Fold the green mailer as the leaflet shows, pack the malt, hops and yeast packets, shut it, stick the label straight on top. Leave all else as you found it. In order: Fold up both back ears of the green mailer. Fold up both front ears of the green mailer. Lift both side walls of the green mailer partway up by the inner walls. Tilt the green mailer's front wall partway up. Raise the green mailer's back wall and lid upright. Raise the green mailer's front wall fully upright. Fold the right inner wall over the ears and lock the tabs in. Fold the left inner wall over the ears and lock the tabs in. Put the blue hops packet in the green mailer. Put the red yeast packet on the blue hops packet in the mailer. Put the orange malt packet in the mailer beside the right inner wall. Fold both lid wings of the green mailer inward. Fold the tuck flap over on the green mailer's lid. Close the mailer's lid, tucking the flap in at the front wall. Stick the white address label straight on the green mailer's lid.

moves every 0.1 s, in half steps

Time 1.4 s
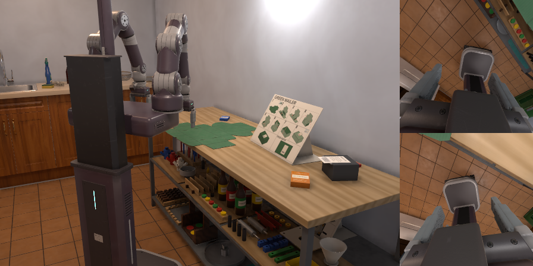C516 R478611668500600501589500454094e473488643 L418601708500600499589500454094e401483677

R499498498 L499498498
B503504496
B511513485
B522525472
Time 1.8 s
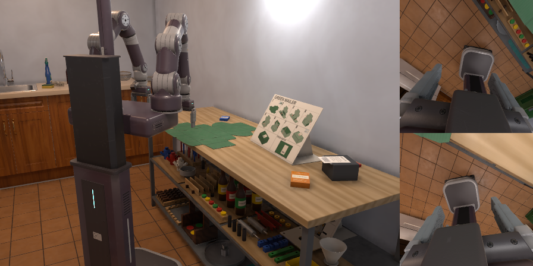C516 R478611669500600501587501451094e473488645 L420600711500600500587500451094e401483680

B530533463
B533537458
B531535460
B526528468
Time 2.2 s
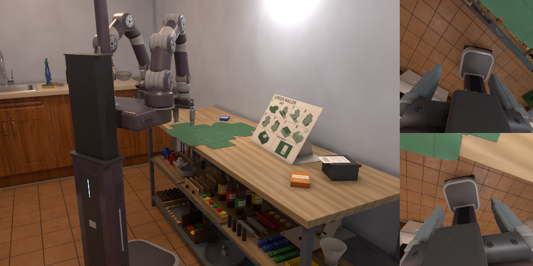C516 R478611684500600500581500441094e470488657 L425601732500600499581499441094e403483701

B516518480
B507508490
B505509490
B511521479
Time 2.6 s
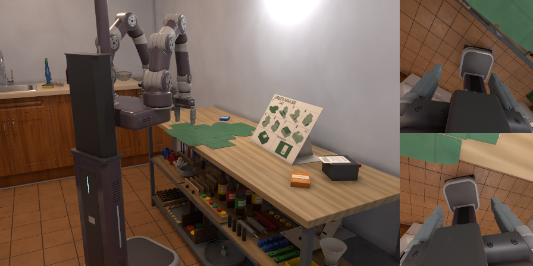C516 R479611684500600501578501437094e470488661 L428600735499600500578500437094e405483708

B519534467
B526543458
B529547454
B528546454
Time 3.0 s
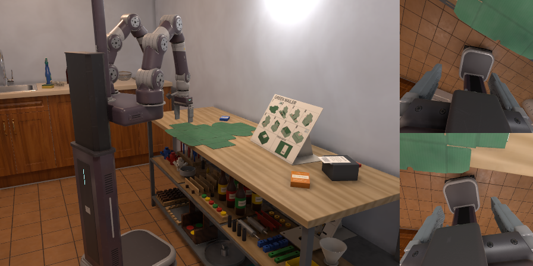C516 R477611698501600500569500428094e465488673 L433601755500600499569499428094e407483728

B524541459
B519533467
B512520480
B505509491
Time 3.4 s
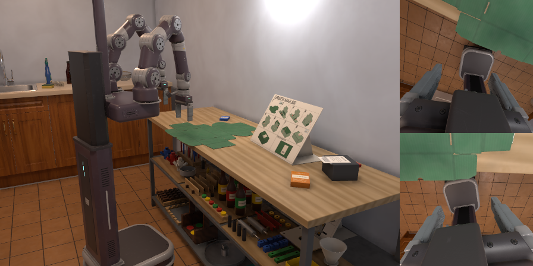C516 R477611705500600500563500422094e463488683 L439601766500600499562500422094e410483743

B503510490
B507523480
B512538467
B515546460
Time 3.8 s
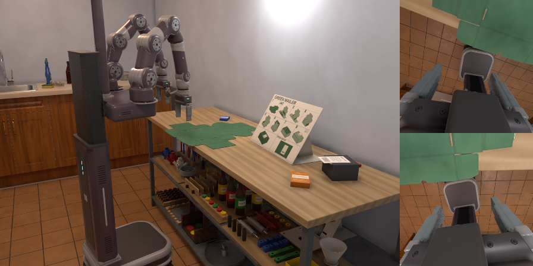C516 R475611708500600501556501417094e460488688 L442600772499600500556500417094e411483752

B516547460
B514543463
B510531472
B505514487
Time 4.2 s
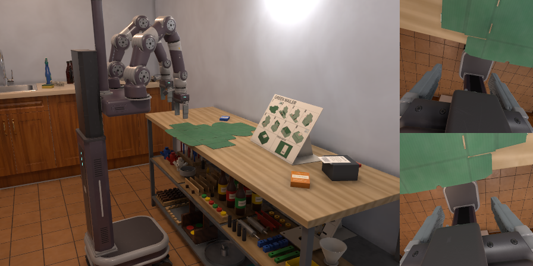C516 R473611719501600500548500412094e455488699 L445601786499600499548499412094e414483767

hold
hold
hold
hold
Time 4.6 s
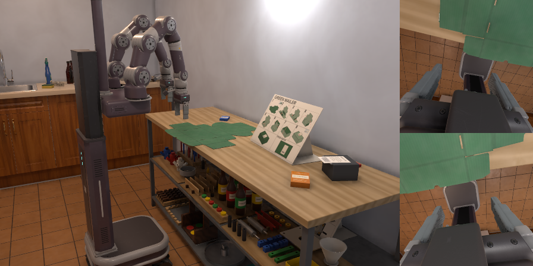C516 R473611717500600501548500412094e455488699 L446600784499600500548500412094e414483768

hold
hold
hold
hold
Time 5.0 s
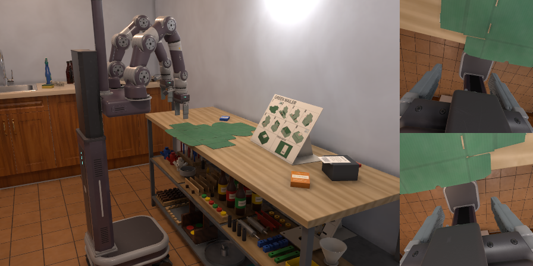C516 R473611718500600500548500412094e455488700 L446601784499600499548500412094e414483768

R534488493500500500460 L514494514500500500460
R570478491500500500460 L532492530500500500460
R582474490500500500460 L539492536500500500460
R582474488500500500460 L539492536502500499460
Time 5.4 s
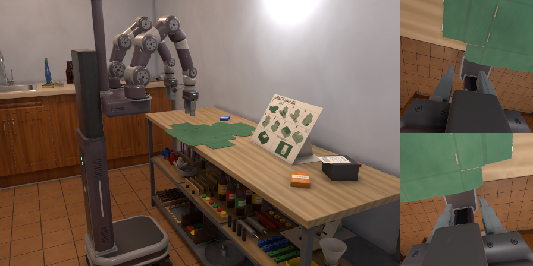C516 R488606716500600501548501412039e460488696 L453599791499600499548500412032e416485771

R581474486500500500460 L536492535502500499460
R581472486499500498476 L534490536502500499482
R581472486 L536490535
R582474488 L536492535
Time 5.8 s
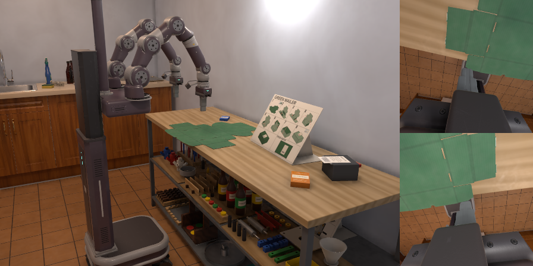C516 R506601713500600501548501412000e466489691 L461598799499600500548500412000e420488774

R582474488 L537492537
R575476488500498500500 L535492533501498497500
R546484492 L519494520
hold
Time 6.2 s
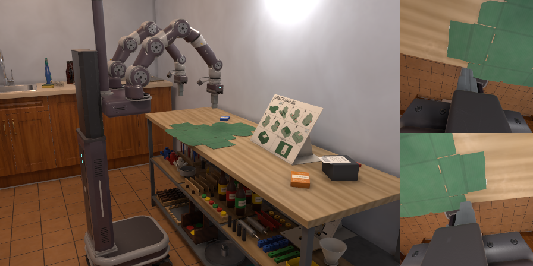C516 R519597711499600501549501413000e473492689 L467597805500600500549500413000e423492778

hold
hold
L499498498
hold
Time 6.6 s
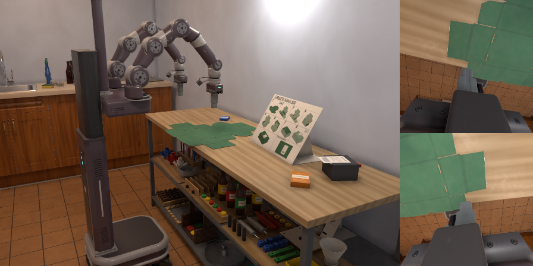C516 R519597711500600500549500413000e472492689 L467597805500600500549500413000e423492778

hold
L499498498
hold
hold
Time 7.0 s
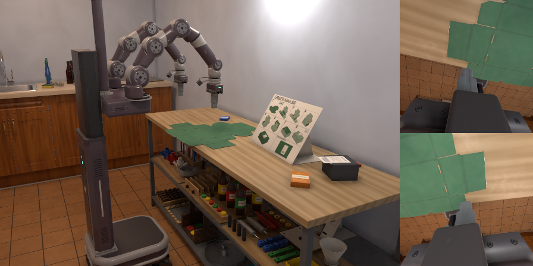C516 R519597711500600500549500413000e472492689 L467597805500600500549500413000e423492777

hold
hold
R499506498e503508501 L499504498e503508501
R497518499e503520501 L499516498e503520501
R497528499e501532502 L497530499e503534501
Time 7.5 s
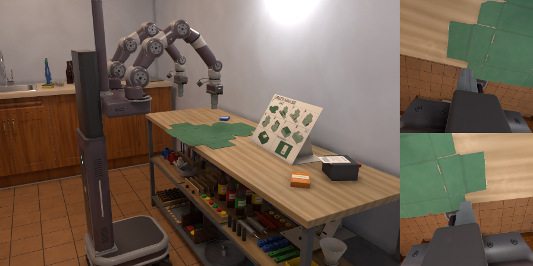C516 R519599711500600500549500413000e473494689 L467599804500600500549500413000e424494778

R498538501e503542501 L497540499e503542501
R500548500e506548504 L497548499e506548504
R499546498e505544502 L497544499e505544502
R499538498e503540501 L497538499e503540501
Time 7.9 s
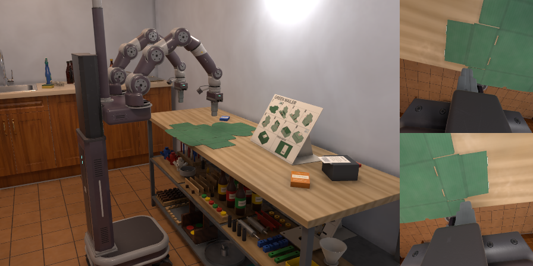C516 R519609711500600500549500413000e473503690 L467609805500600500549500413000e424503778

R497534499e500538500 L497534499e503540501
R497534499e500538500 L497534499e503540501
R497536499e501540502 L497536499e503540501
R497534499e500538500 L499536498e503540501
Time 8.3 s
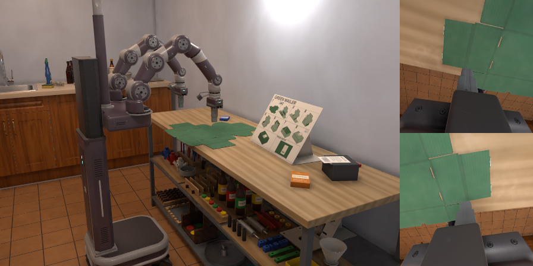C516 R519618711500600500549500413000e473512690 L467617804500600500549500413000e424511778

R497534499e501538502 L500536500e503540501
R497534499e501538502 L498534501e503540501
R497534499e501540502 L497534499e500538500
R499536498e501540502 L497536499e502540499
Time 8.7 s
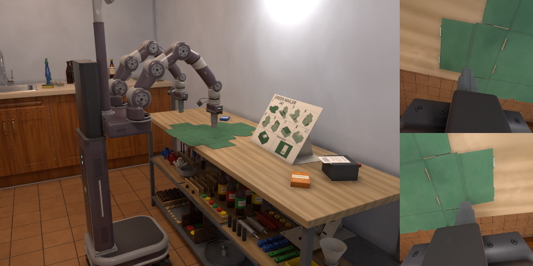C516 R519626711500600500549500413000e473520690 L467626805500600500549500413000e424520778

R499538498e503540501 L499536498e503540501
R498534501e501538502 L499534498e502538499
R498528501e498534501 L497528499e499536498
R497518499e496528500 L497518499e497528497
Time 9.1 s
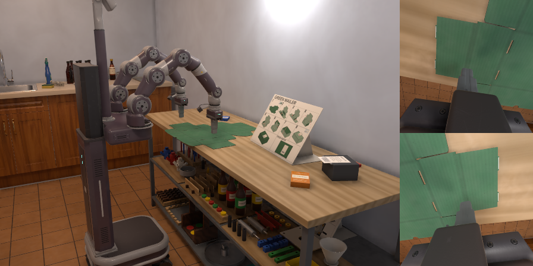C516 R519634712500600500549500413000e473528690 L467633804500600500549500413000e424528778

hold
hold
hold
hold
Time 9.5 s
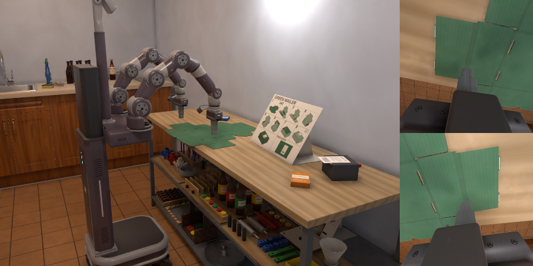C516 R519634711500600500549500413000e472530689 L467634804500600500549500413000e423529777

hold
R536504520502502495500 L535504522503500497500
R573508541505502491500 L571508542505500491500
R588514550504500490500 L585512549505500491500
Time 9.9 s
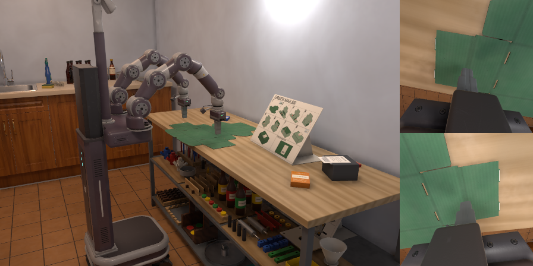C516 R527635716503600502548500412000e476534691 L475635809503600502549500413000e427534780

R585514549504500490500 L583514550505500491500
R576518542504500490500 L573518546506500489500
R565526536505500491500 L563526537504500490500
R545538525504500494500 L545540525504500494500
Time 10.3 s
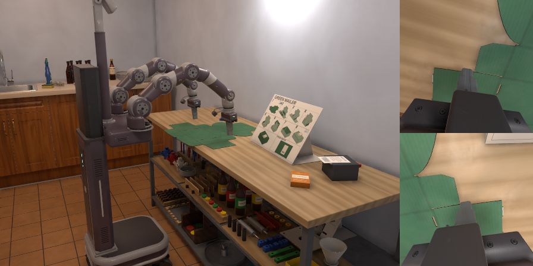C516 R544640726509599505548500412000e485547696 L492640819509599505549500413000e436547785

R525546513 L525548513
R510530504 L509530505
R500508500
R497498499501500497500
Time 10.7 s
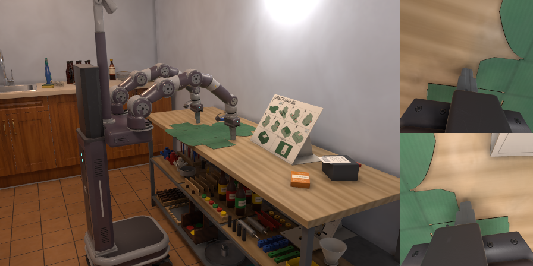C516 R547647728510599505548500412000e488554698 L495647821510599506549501413000e439553786

hold
L500500500
hold
R497500499
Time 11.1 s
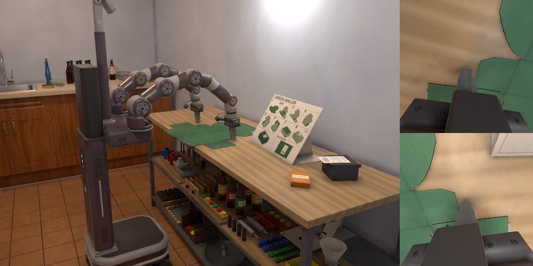C516 R547647728511599506548500412000e488554698 L495647821510599506549501413000e439553786

R495506498 L496504495
R495510498 L494512492
R497510497 L497512493
R497508497 L498510494
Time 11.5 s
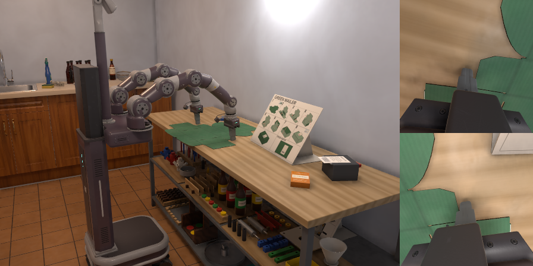C516 R547648727511599506548500412000e488554698 L495649820510599506549501413000e439554786

R497506497 L498506496
R497504497 L497506497
hold
L497504497
L497502497
R497502497
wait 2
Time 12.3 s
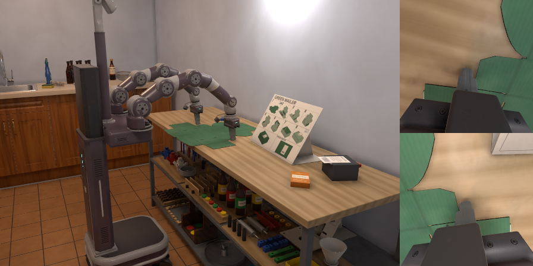C516 R547648727511599506548500412000e488554698 L495649820510599506549501413000e439554786

R496500500 L500500494
R492500501 L500498489
R491500504 L502498488
R492500506 L502498490
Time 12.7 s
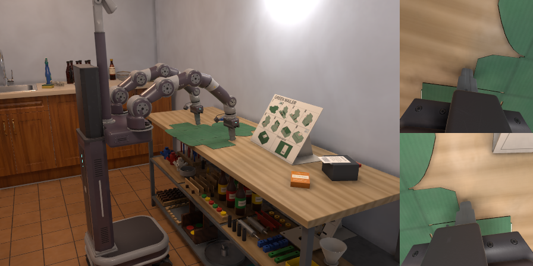C516 R546648728511599506548500412000e487554698 L495649818510599506549501413000e439553785

R494500507 L503498492
R494500507 L501498493
hold
hold
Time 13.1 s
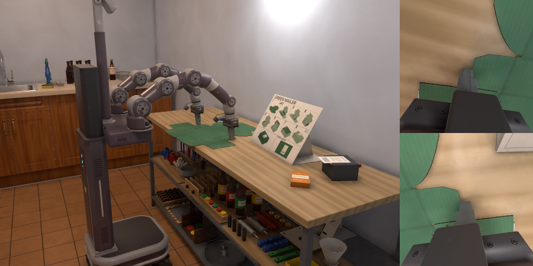C516 R546648729511599505548499412000e487554699 L496649817510599506549501413000e440553785

hold
R498494501 L498492496499500498500
R498486501 L500486496
R496478502 L502480495497502499500
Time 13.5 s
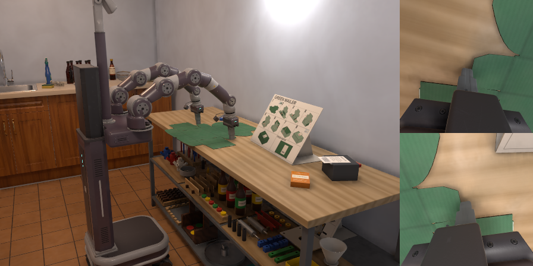C516 R546647729511599505548499412000e487553699 L496647817510599506548500413000e439552784

R496476502 L501474493
R496472506 L503472492
R493470509 L504470490
R492468512 L505468485
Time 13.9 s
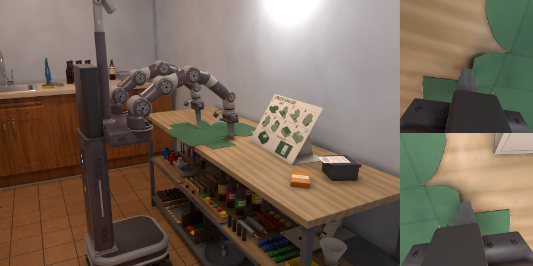C516 R545641730511599505548499412000e485550699 L497641816510599506548500412000e438549783

R489466515 L508468482
R489466520 L511468478
R488470522 L510472476
R487476521 L511478478
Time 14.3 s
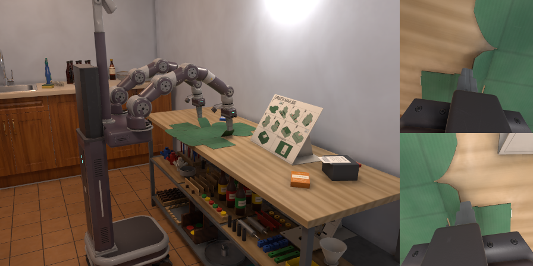C516 R543634734511599505548499412000e483547700 L499635812510599506548500412000e438546781

R491484515503500501500 L508484484
R501496497510500504500 L497496503492498492500
R512508478519500505500 L486508523486498486500
R515520468522500506500 L483522531484500483500
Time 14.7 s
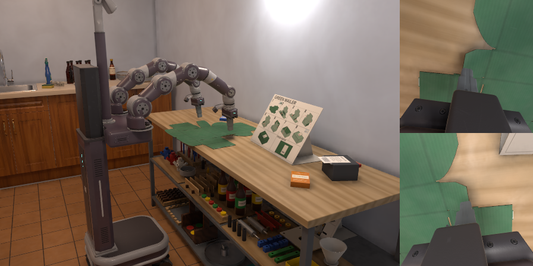C516 R544635732508599515548509413000e483546697 L498636814517599499548491413000e436545782

R513530469524500505500 L482532529484500483500
R511542478521502504500 L484544519483500485500
R505548487518502506500 L491548510486500486500
R502530495512500502500 L496530506492498492500
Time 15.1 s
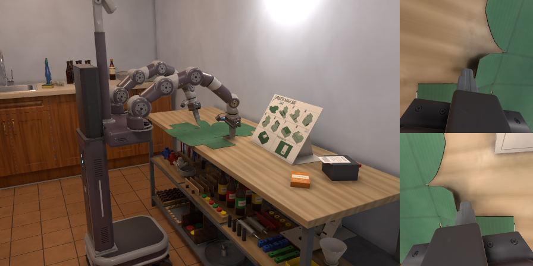C516 R546645728504596529547524415000e489551691 L496645818527596488547476415000e434550790

R498510496504500500500
L497498499
hold
L499498498
hold
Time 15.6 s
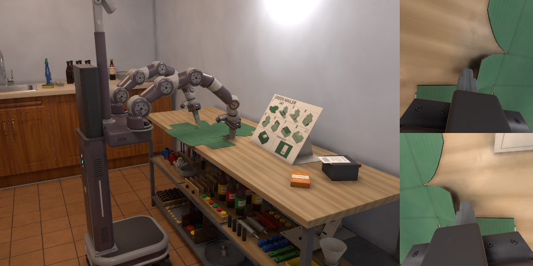C516 R546645728504595530547524415000e489552690 L496646818527595488547475415000e434551791

L497496499
R496496500
hold
hold
hold
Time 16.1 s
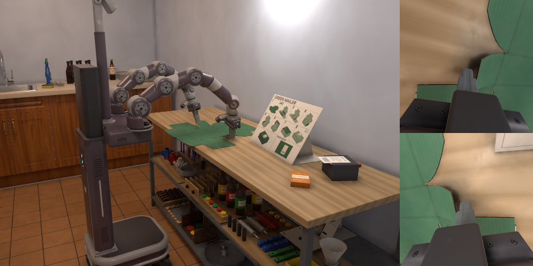C516 R546645728504595529547524415000e489551690 L495645818527595488547476415000e433551791

R497504503 L500504496498500496500
R493508509502500499500 L502508490495500493500
R491504510506500500500 L504504490490500491500
R494496511512500502500 L506498489486498488500
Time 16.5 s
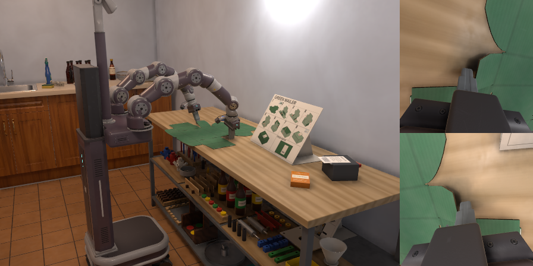C516 R545646730504595531547526416000e489552691 L496647816531594484546470416000e433552792

R495486513517502504500 L507486486489498489500
R493478516519502505500 L510476483492500492500
R488470522513502505500 L515470474
R483468533505500502500 L520470466500500500500
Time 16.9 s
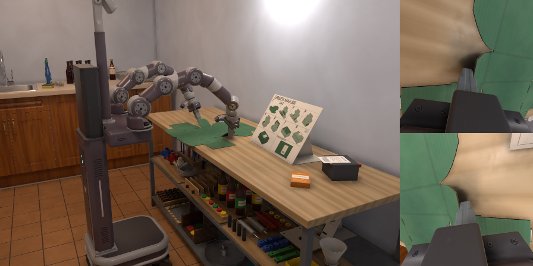C516 R543642734501591542545537419000e489550689 L499642813537590478545463419000e432550791

R478472541497498499500 L519470457506500504500
R471476545492500497500 L519474451509502507500
R468478548490500498500 L524480447507502506500
R466482549493498499500 L525486446502500504500
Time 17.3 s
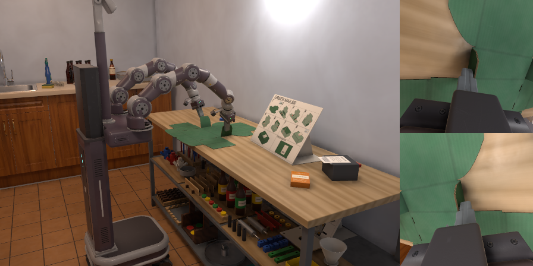C516 R538637744502593538546533417000e484546696 L504637802533593483546469417000e435545783

R467494551496498500500 L526498448
R469506550 L525510451
R473518546 L521522457
R479526537 L518528465
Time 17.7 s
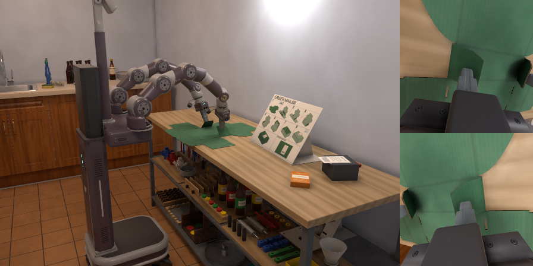C516 R531638755502593536546531417000e481547702 L510639792532593483546469417000e439546778

R483532527502500499500 L513532473
R488532518 L508528484
R492524512 L504520490
R495512504
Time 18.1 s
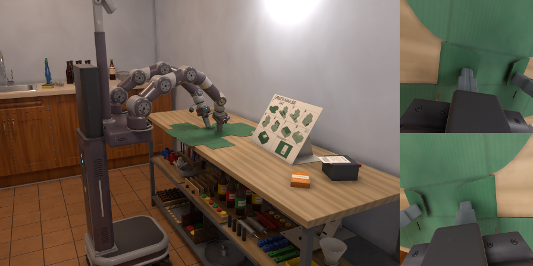C516 R529645759502593536547531417000e481551706 L512646788532593483546469417000e442551776

R500490494 L494484507
R505474485 L486464519
R516458465 L477454538503500501500
R526452448497500499500 L468458552503500503500
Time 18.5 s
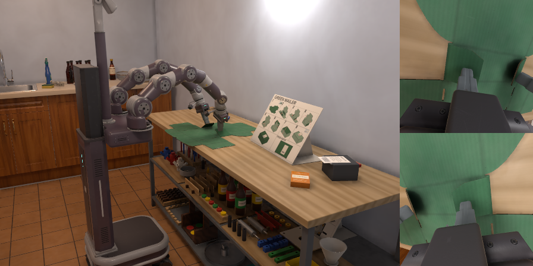C516 R531640756503593536547531417000e481548703 L510640792532593484546470417000e439546778

R534466436485500495500 L462474561511500511500
R536488429474498494500 L456492566520502518500
R527500418476498495500 L442502565518502517500
R510504409483500496500 L424504553512500512500
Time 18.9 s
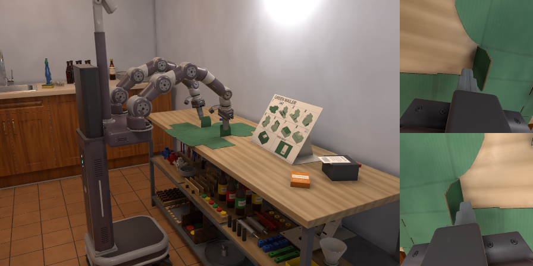C516 R538636740506597523548518414000e482545698 L500637806523597493547482414000e435544782

R475504409487500499500 L410504522507500512500
R444504417486498503500 L401506491503500514500
R425506427485498506500 L400506472502500514500
R415506436485500506500 L403508460502502516500
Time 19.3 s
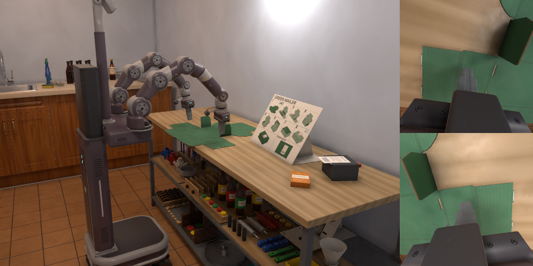C516 R528638722504599514549510413000e477536691 L479638807514599496549490413000e427535781

R411506437483500507500 L402508456503502518500
R411508437483498507500 L403508458501500519500
R412510439484498509500 L404510457501500517500
R416514444486500508500 L412516459502502514500
